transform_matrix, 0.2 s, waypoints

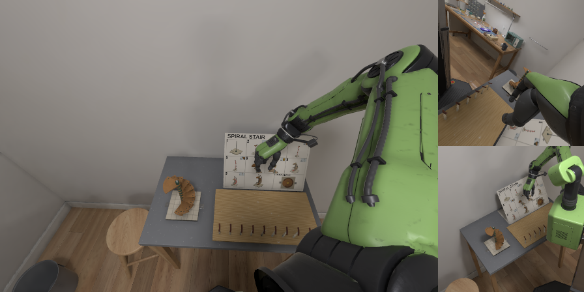R 399 -392 286, -9 6 -99, 25 97 4, 17, tips 16 24 125, 15 69 126, 6 44 74, -10 41 66. Base. Head -29 46. Camera 120 -40 838, 61 -33 -72, -48 -88 0
matrix: -0.964 0.252 -0.086 0.399 0.248 0.967 0.060 -0.392 0.098 0.037 -0.994 0.286; gripper: 0.017; thumb: 0.016 0.024 0.125; index: 0.015 0.069 0.126; middle: 0.006 0.044 0.074; ring: -0.010 0.041 0.066
base: 0.000 0.000 0.000
head: -0.499 0.801

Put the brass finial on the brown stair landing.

matrix: -0.964 0.252 -0.086 0.400 0.248 0.967 0.058 -0.392 0.098 0.035 -0.995 0.286; index: 0.015 0.069 0.125; middle: 0.006 0.043 0.074
base: 0.000 0.000 -0.083
